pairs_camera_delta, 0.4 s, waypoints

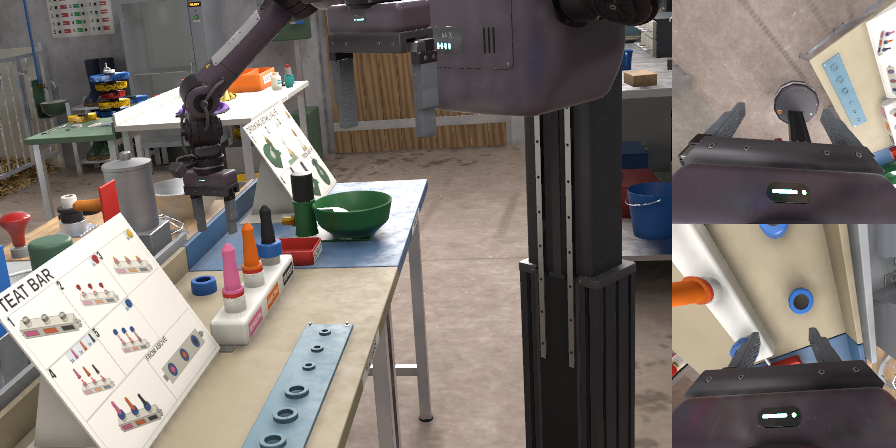R -251 6 1839, 10 95 28, -86 -6 50, 70. L 52 -109 919, 9 96 28, -63 -16 76, 110. Base. Camera 639, -9 -96 -28

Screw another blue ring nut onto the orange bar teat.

R: position x=-37 y=+50 z=+12 rotation rx=-4.1 ry=-41.4 rz=-11.9 | L: position x=-2 y=+0 z=+0 rotation rx=+0.1 ry=+0.0 rz=-0.1 | base forward=+0 left=+0 turn_left=+0.0
